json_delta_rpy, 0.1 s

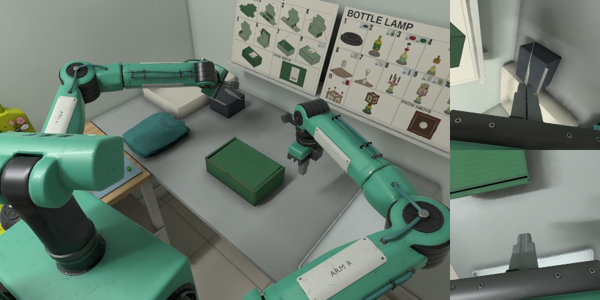R 639 -162 138, 1 1 -100, 98 -20 1, 0. L 829 267 197, 72 22 -66, -69 12 -71, 0. Base. Camera -18 -377 837, 58 45 -67, 57 -82 -5

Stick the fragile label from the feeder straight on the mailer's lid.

{"left": {"position": {"x": -16.9, "y": -20.5, "z": 0.6}}}
